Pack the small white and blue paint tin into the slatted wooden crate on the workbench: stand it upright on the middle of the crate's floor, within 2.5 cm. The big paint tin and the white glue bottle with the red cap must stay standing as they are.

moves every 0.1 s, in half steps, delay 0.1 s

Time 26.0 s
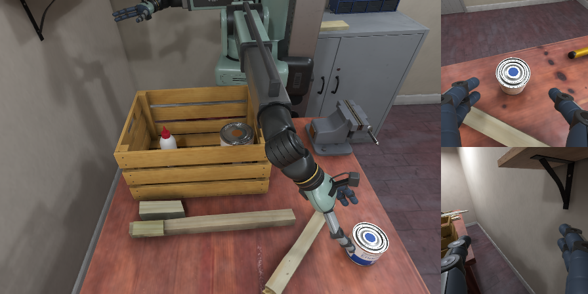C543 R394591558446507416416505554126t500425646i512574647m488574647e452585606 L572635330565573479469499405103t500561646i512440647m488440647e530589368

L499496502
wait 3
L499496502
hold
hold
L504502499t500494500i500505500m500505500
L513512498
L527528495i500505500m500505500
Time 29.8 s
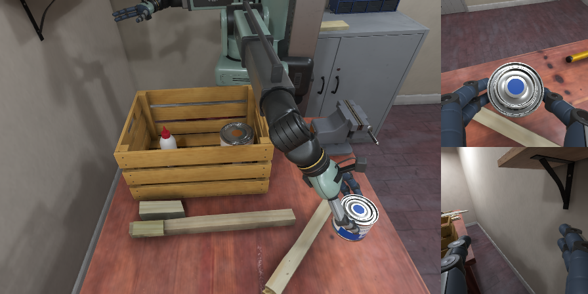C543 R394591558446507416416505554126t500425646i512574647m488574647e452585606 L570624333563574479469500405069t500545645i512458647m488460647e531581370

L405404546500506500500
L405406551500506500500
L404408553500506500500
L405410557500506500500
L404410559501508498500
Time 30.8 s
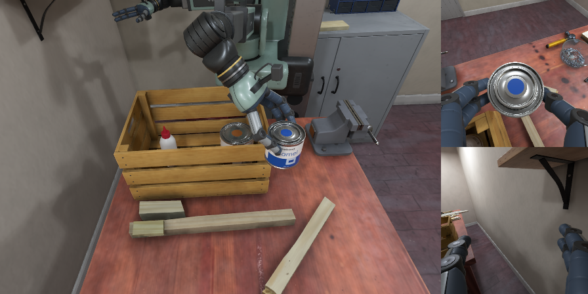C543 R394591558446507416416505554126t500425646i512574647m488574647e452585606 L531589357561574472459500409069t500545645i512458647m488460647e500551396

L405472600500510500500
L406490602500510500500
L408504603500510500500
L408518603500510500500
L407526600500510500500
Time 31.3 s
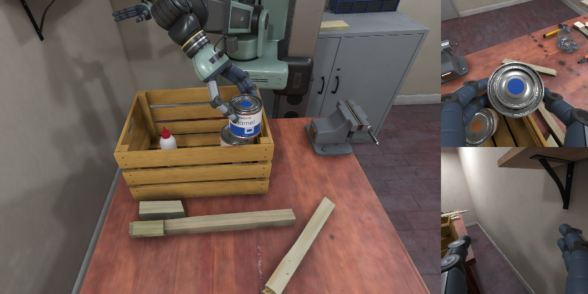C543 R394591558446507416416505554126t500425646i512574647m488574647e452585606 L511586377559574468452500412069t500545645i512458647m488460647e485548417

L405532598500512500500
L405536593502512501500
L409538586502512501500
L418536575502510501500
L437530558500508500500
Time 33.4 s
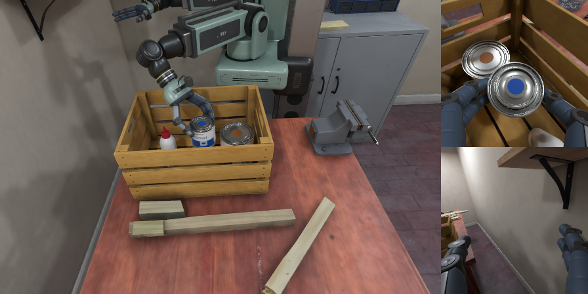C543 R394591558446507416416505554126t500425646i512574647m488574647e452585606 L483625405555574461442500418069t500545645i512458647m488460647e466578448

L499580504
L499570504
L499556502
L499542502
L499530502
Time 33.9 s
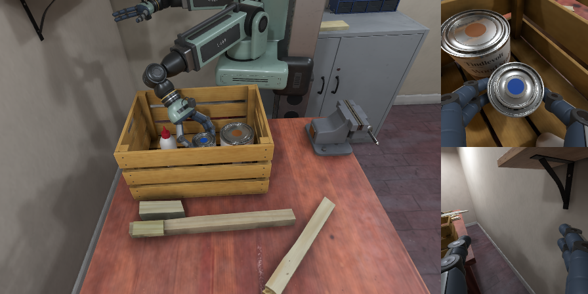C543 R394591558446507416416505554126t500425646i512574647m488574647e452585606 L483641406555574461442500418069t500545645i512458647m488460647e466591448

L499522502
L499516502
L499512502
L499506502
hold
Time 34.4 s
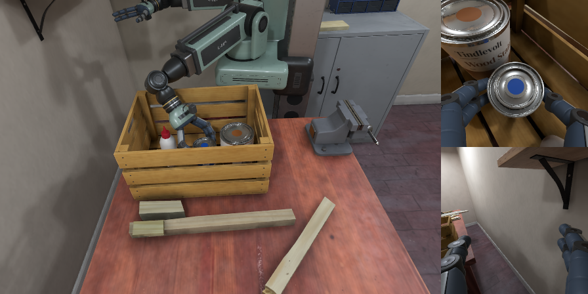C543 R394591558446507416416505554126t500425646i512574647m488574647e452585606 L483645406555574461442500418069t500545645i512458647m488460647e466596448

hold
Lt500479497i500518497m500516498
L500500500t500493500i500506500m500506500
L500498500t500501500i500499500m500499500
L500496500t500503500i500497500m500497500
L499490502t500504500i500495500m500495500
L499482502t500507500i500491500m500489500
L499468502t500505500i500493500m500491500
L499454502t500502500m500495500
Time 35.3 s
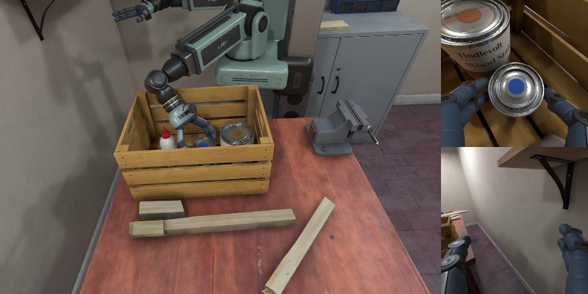C543 R394591558446507416416505554126t500425646i512574647m488574647e452585606 L483644406555574461442500419080t500551645i512453647m488454647e466595448

L499434502i500499500
L499416502t500499500
L497400503499500497500
L494390506496500494500
L488386509493500491500
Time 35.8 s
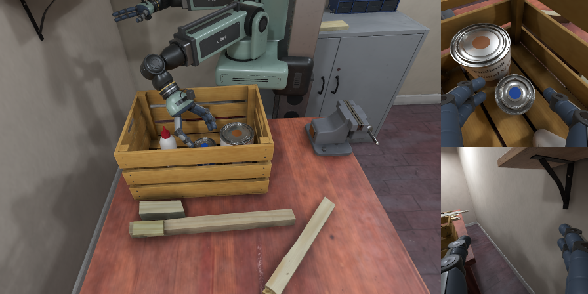C543 R394591558446507416416505554126t500425646i512574647m488574647e452585606 L483631406555574461442500419086t500552645i512449647m488449647e466584449

L483384513491500488500
L477386515490500486500
L474388520490500486500
L471398521490500486500
L471412521491500488500
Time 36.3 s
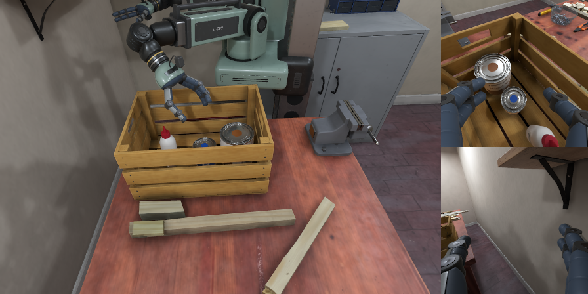C543 R394591558446507416416505554126t500425646i512574647m488574647e452585606 L480607408560568457442500419086t500552645i512449647m488449647e461569452

L477434517493500489500
L483456513
L491476507
hold
hold
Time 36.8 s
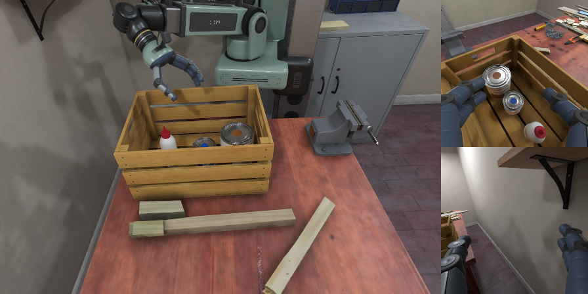C543 R394591558446507416416505554126t500425646i512574647m488574647e452585606 L475594412564562454442500419086t500552645i512449647m488449647e455562455

hold
hold
hold
hold
hold
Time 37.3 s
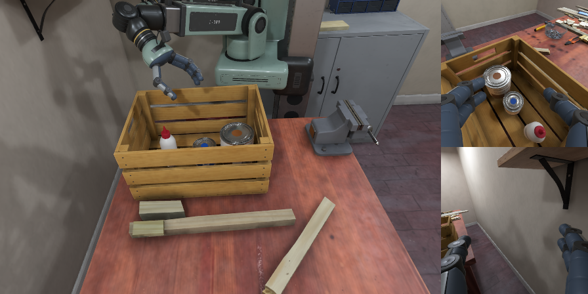C543 R394591558446507416416505554126t500425646i512574647m488574647e452585606 L475594412564562454442500419086t500552645i512449647m488449647e455561455

hold
hold
hold
hold
hold
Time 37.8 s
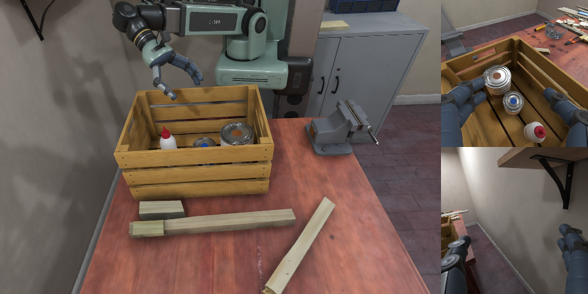C543 R394591558446507416416505554126t500425646i512574647m488574647e452585606 L475594412564562454442500419086t500552645i512449647m488449647e455561455

done
